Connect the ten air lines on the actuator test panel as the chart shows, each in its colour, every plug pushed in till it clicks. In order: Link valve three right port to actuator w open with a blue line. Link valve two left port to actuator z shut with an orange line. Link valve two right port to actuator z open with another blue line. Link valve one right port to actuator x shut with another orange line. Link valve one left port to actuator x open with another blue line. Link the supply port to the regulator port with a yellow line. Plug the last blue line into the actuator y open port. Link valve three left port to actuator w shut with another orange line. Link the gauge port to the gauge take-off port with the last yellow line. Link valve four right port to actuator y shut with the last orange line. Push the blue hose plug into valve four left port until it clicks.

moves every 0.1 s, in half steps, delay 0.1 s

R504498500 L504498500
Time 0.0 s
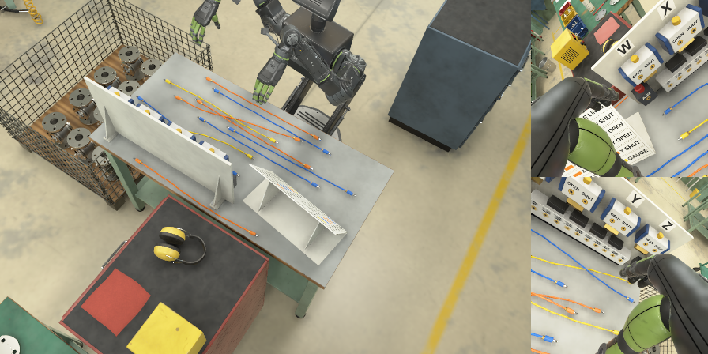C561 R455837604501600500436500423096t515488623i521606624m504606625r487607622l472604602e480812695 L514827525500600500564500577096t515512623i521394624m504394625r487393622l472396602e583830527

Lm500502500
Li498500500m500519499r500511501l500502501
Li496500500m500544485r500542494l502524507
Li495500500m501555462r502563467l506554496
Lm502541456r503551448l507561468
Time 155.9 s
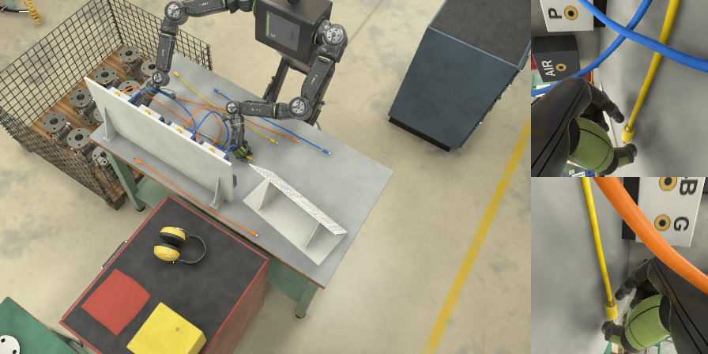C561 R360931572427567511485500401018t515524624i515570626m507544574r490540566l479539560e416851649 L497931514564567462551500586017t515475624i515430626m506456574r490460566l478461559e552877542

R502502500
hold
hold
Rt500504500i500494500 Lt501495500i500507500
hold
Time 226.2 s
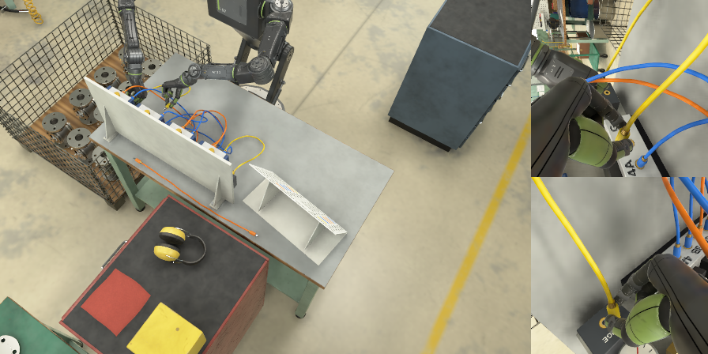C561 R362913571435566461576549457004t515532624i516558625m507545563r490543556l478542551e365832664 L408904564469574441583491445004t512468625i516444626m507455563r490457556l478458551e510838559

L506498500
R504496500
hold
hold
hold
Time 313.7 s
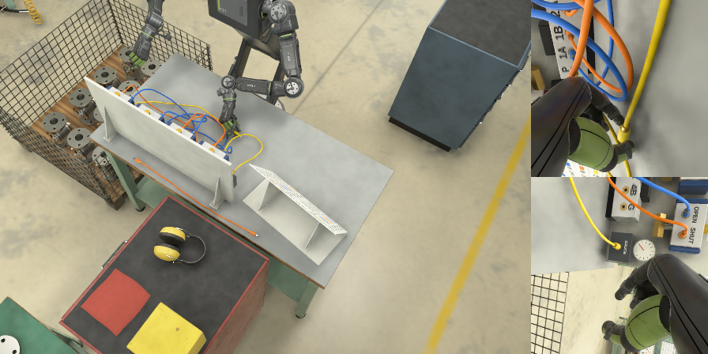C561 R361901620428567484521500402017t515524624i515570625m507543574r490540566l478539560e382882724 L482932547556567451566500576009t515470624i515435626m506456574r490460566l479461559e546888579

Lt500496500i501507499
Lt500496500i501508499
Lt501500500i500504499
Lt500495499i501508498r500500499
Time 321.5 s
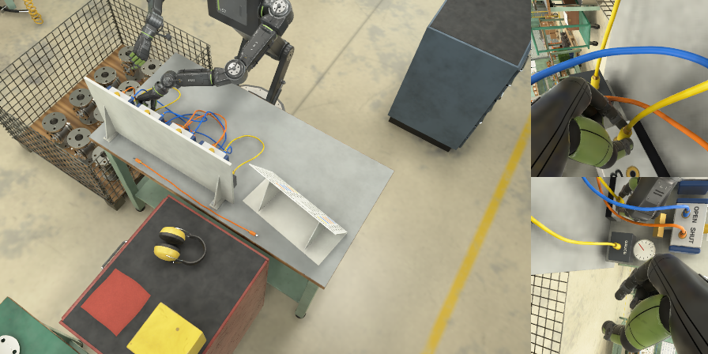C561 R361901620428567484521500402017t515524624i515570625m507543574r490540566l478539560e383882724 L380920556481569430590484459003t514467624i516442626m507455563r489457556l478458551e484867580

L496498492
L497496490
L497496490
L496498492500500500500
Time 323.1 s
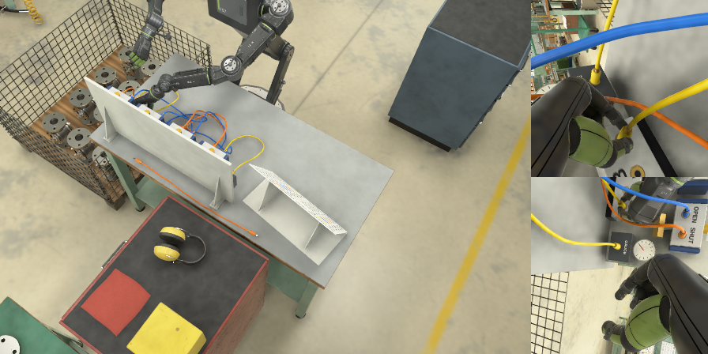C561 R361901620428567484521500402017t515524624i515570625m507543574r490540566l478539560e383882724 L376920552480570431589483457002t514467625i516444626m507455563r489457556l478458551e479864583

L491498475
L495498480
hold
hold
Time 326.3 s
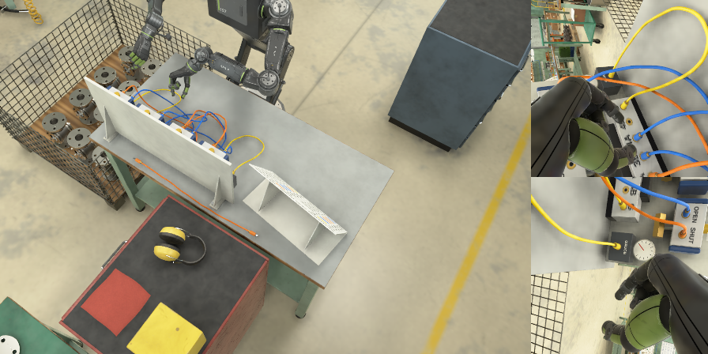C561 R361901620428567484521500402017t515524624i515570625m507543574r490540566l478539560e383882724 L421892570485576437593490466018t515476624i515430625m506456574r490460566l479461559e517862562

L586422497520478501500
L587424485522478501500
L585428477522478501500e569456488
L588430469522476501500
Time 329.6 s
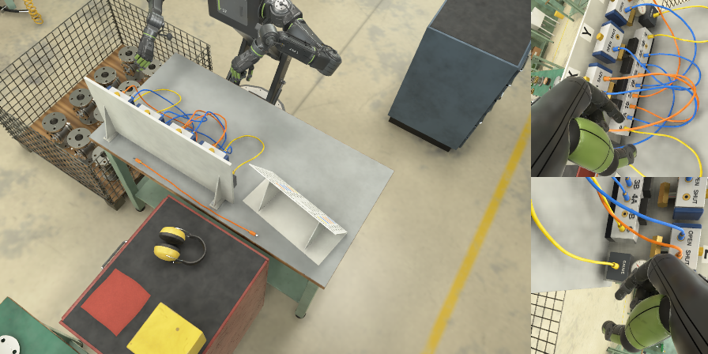C561 R367901616432568473536499407017t515524624i515570625m507543574r490540566l478539560e382881724 L491845552503599483598501521018t515476624i515430625m506456574r490460566l479461559e576837570

R551490479492466496500e496496504
R555486477488464493500e496494504
R559478475484462493500e496492504
R561472475480462495500e496490504
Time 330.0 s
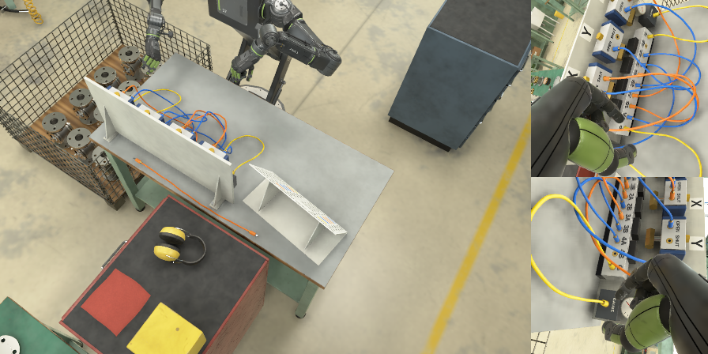C561 R379899610444568452558491419017t515524624i515570625m507543574r490540566l478539560e382881724 L491845551503599483598501521018t515476624i515430625m506456574r490460566l479461559e576837570

R563464478474464495500e496492506
R561454479470466492500e496492506
R557446483466470492500e496490504
R547436485462476492500e494488504
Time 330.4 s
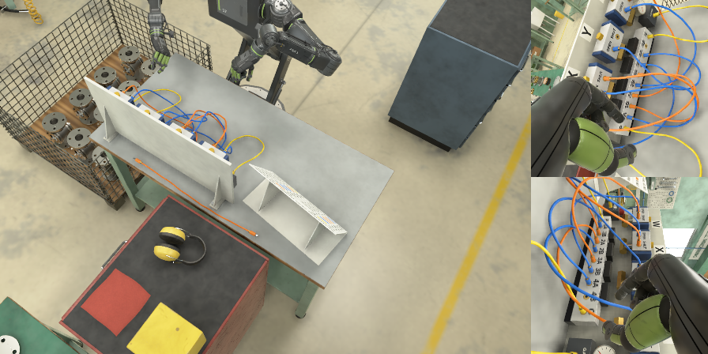C561 R393890604462558428575474440017t515524624i515570625m507543574r490540566l478539560e381880725 L491845551503599483598501521018t515476624i515430625m506456574r490460566l479461559e576837570

R537430486459482490500e494490504
R523424489457490490500e494490504
R504422492459500488500e494488504
R488418495459508486500e492486502
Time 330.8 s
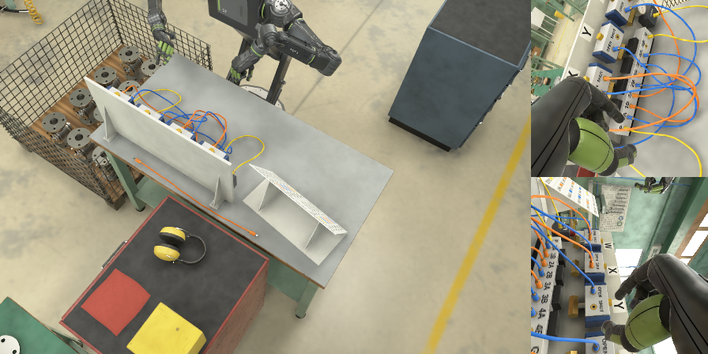C561 R400874600474536410578453459017t515524624i515570625m507543574r490540566l478539560e380878726 L491845551503599483598501521018t515476624i515430625m506456574r490460566l479461559e576837570

R472416496461516484500e490486499
R458416498465524482500e488486495
R448412501469528480500e486486491
R438416502475530477500e483484489
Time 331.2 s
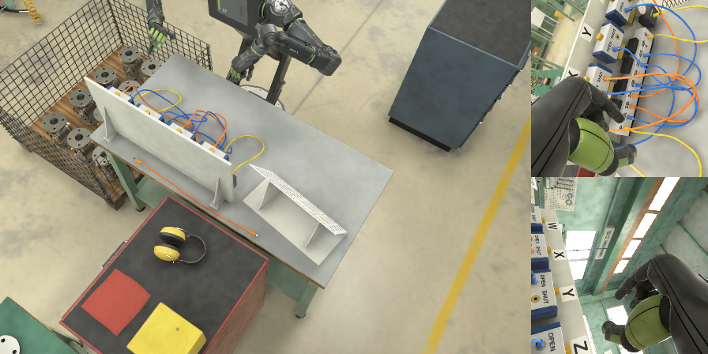C561 R392855599465515408565433465017t515524624i515570625m507543574r490540566l478539560e378874726 L491845552503599483598501521018t515476624i515430625m506456574r490460566l479461559e576837570

R432424506479530475500e483482487
R429436510485532473500e483478487
R431452514491534473500e483478489
R433468516499536474500e483478489
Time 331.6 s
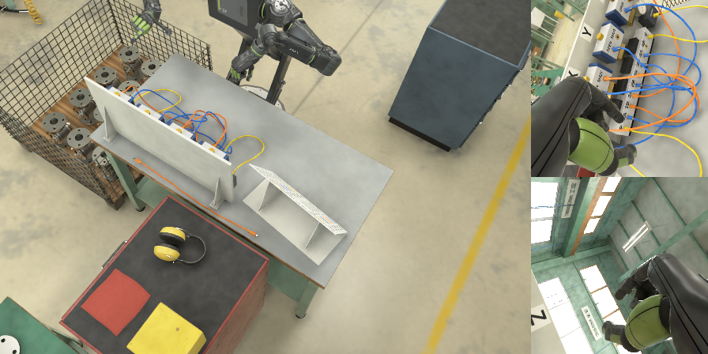C561 R376840600447512416542418461017t515524624i515570625m507543574r490540566l478539560e374870724 L491845551503599483598501521018t515476624i515430625m506456574r490460566l479461559e576837570

R437482518508534472500e485478489
R443496521514532473500e487476489
R449510523521530475500e486476493
R458520526525528477500e488478493
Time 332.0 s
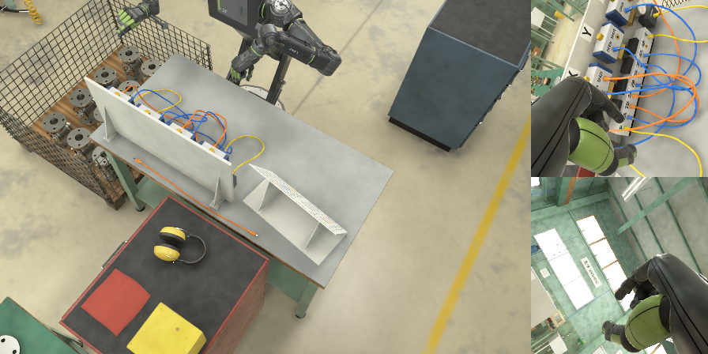C561 R362839605432530433515416448017t515524624i515570625m507543574r490540566l478539560e370864722 L491845551503599483598501521018t515476624i515430625m506456574r490460566l479461559e576837570

R470528528529524478500e488476493
R480532531533520478500e488474495
R486536535537518480500e490476495
R494538538539514482500e492478496
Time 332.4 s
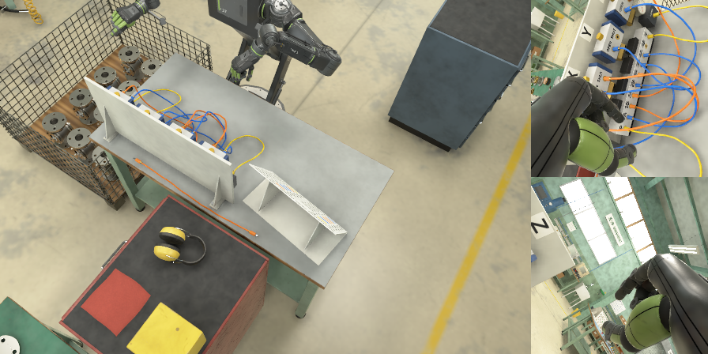C561 R356847611429554454492430429017t515524624i515570625m507543574r490540566l478539560e368859721 L491845552503599483598501521018t515476624i515430625m506456574r490460566l479461559e576837570

R502538540541510482500e492480498
R508536541539508484500
R512532543539504486500
R514528543537502488500
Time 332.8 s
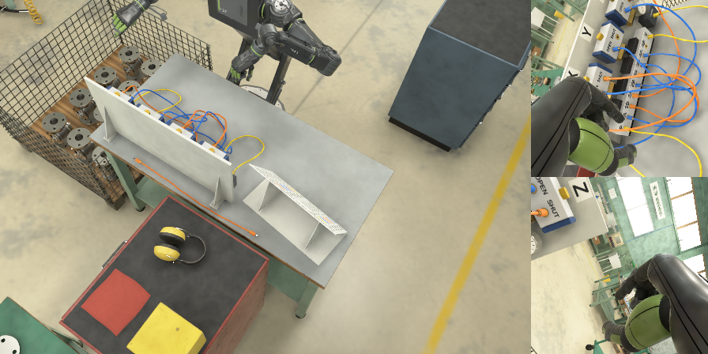C561 R356856620434572478480455413017t515524624i515570625m507543574r490540566l478539560e366855720 L491845552503599483598501521018t515476624i515430625m506456574r490460566l479461559e576837570

R516524541535500490500
R518522539533500490500
R518518537531498490500
R516514533527498491500
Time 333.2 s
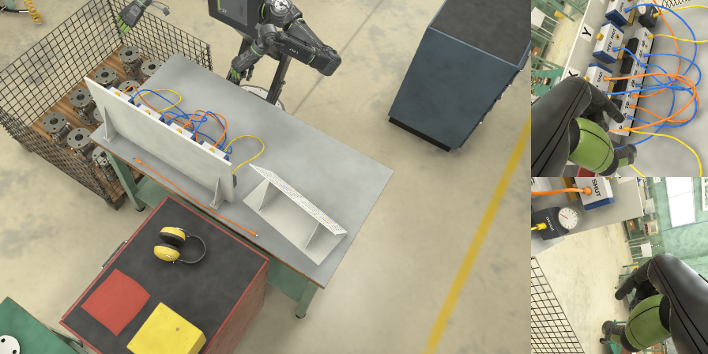C561 R360862630440580498477480405017t515524624i515570625m507543574r490540566l478539560e365851721 L491845552503599483598501521018t515476624i515430625m506456574r490460566l479461559e576837570

R514510531522498493500
R513508527516498495500
R509504521512498497500
R507502514510498499500
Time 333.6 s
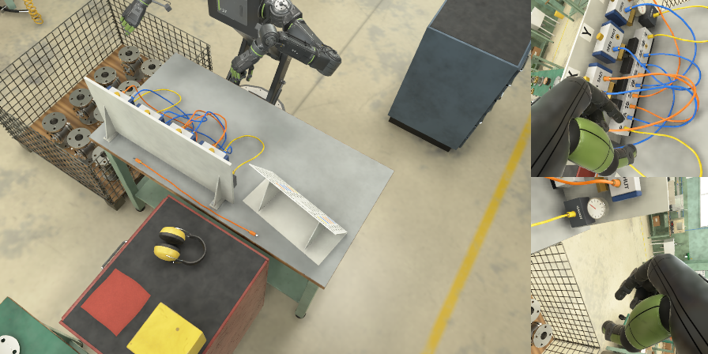C561 R362864636443582509479496402017t515524624i515570625m507543574r490540566l478539560e365849721 L491845551503599483598501521018t515476624i515430625m506456574r490460566l479461559e576837570

R506500508506498498500
hold
hold
R500498502
hold
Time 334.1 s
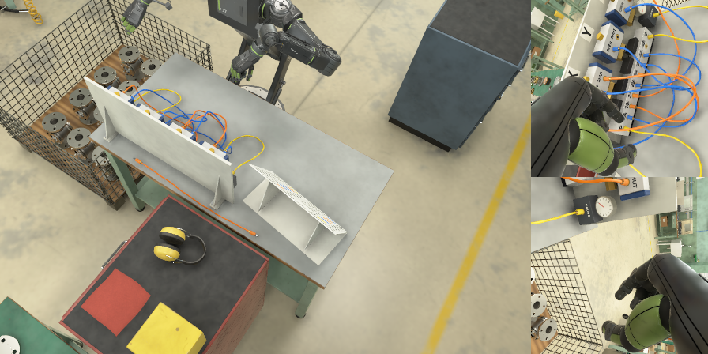C561 R363865637444582511480500402017t515524624i515570625m507543574r490540566l478539560e365848721 L491845551503599483598501521018t515476624i515430625m506456574r490460566l479461559e576837570

hold
B501503505
B502509514
B503517524
B505523534
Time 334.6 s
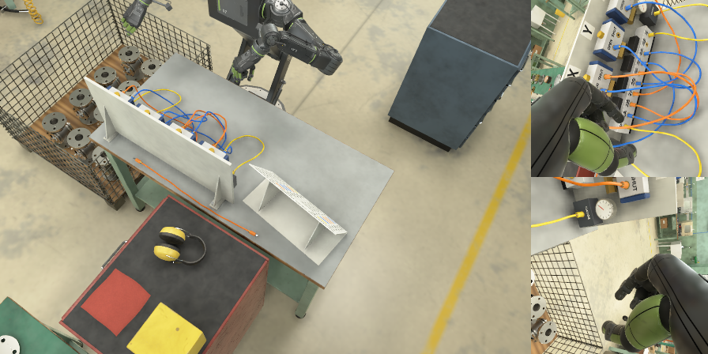C561 R364865635444582510482500402017t515524624i515570625m507543574r490540566l478539560e365848718 L493844551504598483597500522018t515476624i515430625m506456574r490460566l479461559e579837570

B506529543
B507535551
B507541558
B508545565
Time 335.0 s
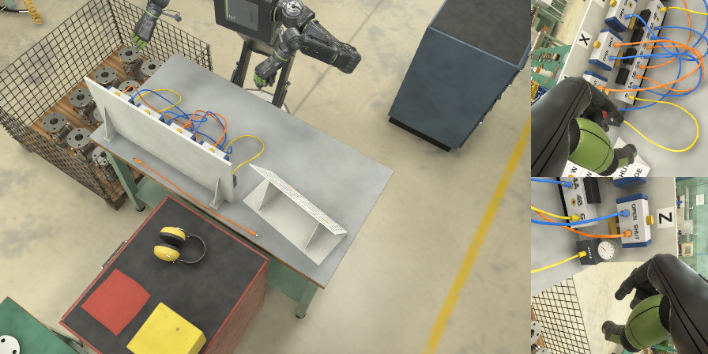C561 R379865611443582503494500400017t515524624i515570625m507543574r490540566l478539560e370848694 L518845543506599484594500534018t515476624i515430625m506456574r490460566l479461559e600837574

B508548571
B509551576
B509554579
B509556581
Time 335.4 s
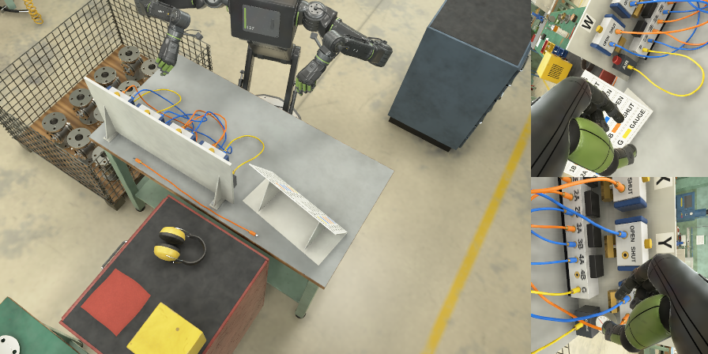C561 R410865576444582492515500401017t515524624i515570625m507543574r490540566l478539560e384848655 L560845539509599485585500553018t515476624i515430625m506456574r490460566l479461559e634837585

B509556581
B509555581
B508554580
B508553577
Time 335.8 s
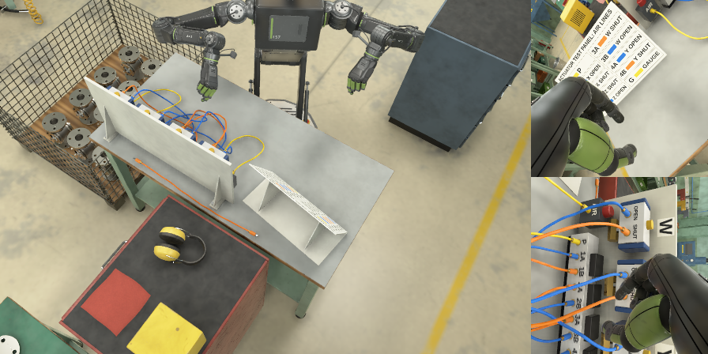C561 R455865544447582478538500408017t515524624i515570625m507543574r490540566l478539560e410848615 L609845544512599488570501572018t515476624i515430625m506456574r490460566l479461559e670837607

B508549572
B508546567
B508541561
B507536552
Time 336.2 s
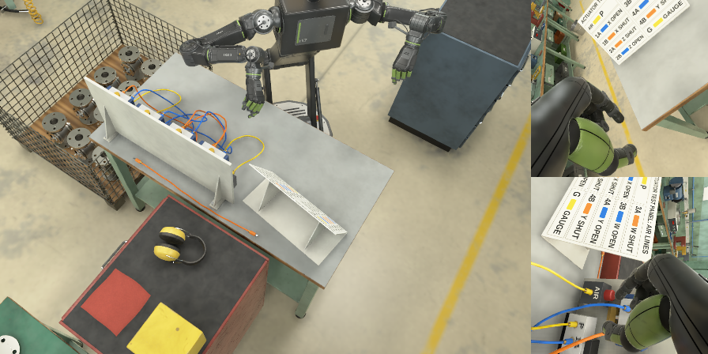C561 R502865526453582467557500418017t515524624i515570625m507543574r490540566l478539560e442848585 L652845560514599490552501585018t515476624i515430625m506456574r490460566l479461559e697837634

B506531545
B505524536
B504517526
B502511516
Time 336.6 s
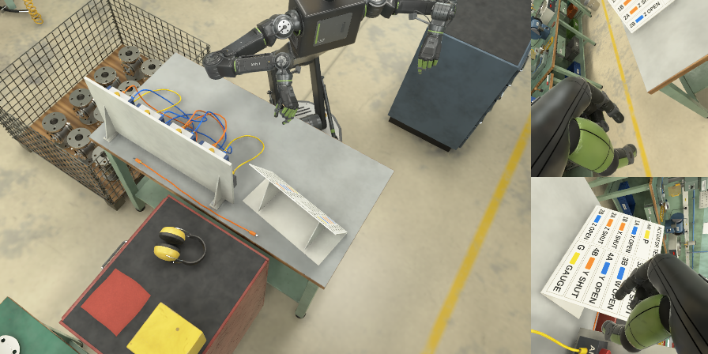C561 R532865520458582461568500427017t515524624i515570625m507543574r490540566l478539560e464848570 L677845574515599493540501592018t515476624i515430625m506456574r490460566l479461559e710837654

hold
hold
hold
hold
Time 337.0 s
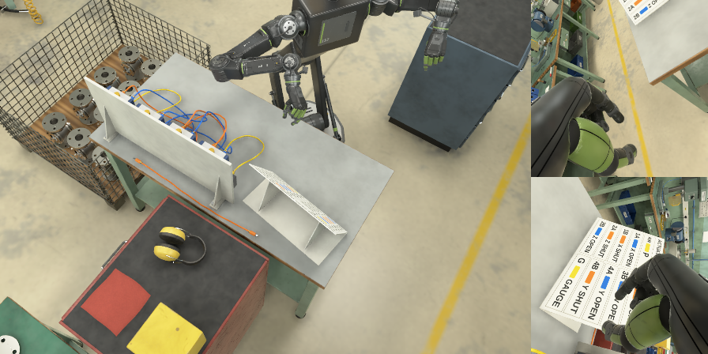C561 R538865519459582460570500429017t515524624i515570625m507543574r490540566l478539560e469848568 L681845577516599493537501593018t515476624i515430625m506456574r490460566l479461559e713837658

hold
hold
hold
hold
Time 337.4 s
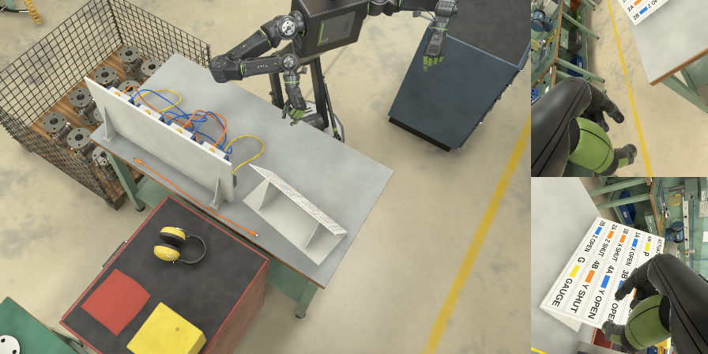C561 R538865519459582460570500429017t515524624i515570625m507543574r490540566l478539560e469848567 L680845577516599493537501593018t515476624i515430625m506456574r490460566l479461559e712837658

hold
L503502510504500496500
L511506521510500493500
L518510533519500489500
L524512539523500485500
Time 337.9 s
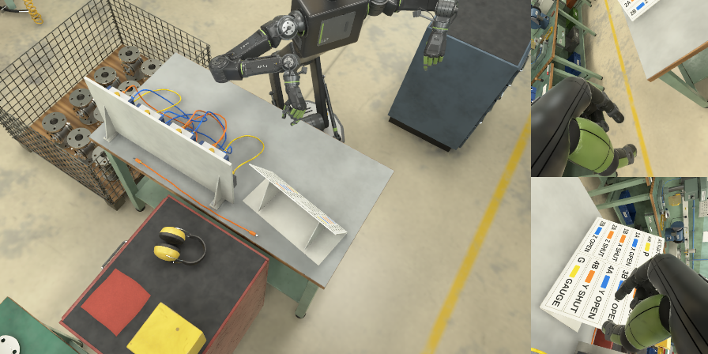C561 R538865519459582460570500429017t515524624i515570625m507543574r490540566l478539560e469848567 L682845579518598497537496593018t515476624i515430625m506456574r490460566l479461559e713837658

L526514544525500483500
L526516542523500483500
L520512535519500487500
L515508525515500491500
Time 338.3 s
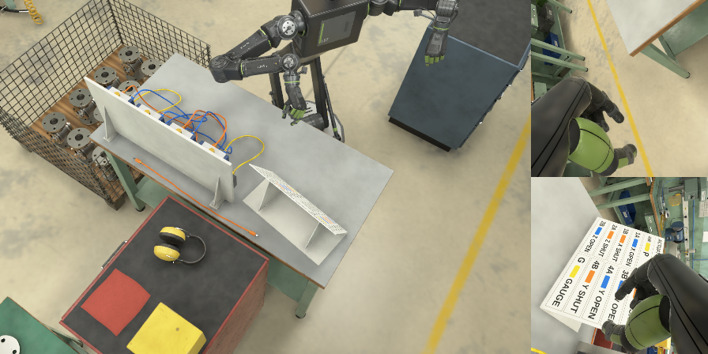C561 R538865519459582460570500429017t515524624i515570625m507543574r490540566l478539560e469848567 L687849588529595513536476590018t515476624i515430625m506456574r490460566l479461559e713836659

L507504514508500494500
hold
hold
hold
